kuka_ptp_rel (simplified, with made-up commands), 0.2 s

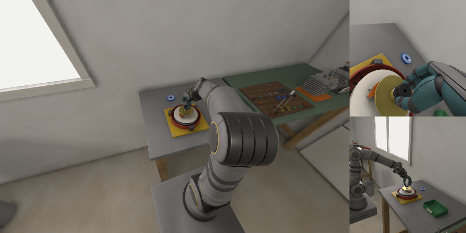R joints 4 -2 -17 118 24 32 -40, 460 -103 110, -2 -1 -100, 100 3 -2, 19, tips 12 24 104, 18 56 105, 4 54 105. Torso joints 463. Base. Camera 13 131 593, 62 -23 -75, -34 -94 0

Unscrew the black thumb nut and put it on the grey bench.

PTP_REL {A1 3.53, A2 6.91, A3 -1.46, A4 -7.65, A5 9.60, A6 16.28, A7 -26.76}
GRIP(4.1)
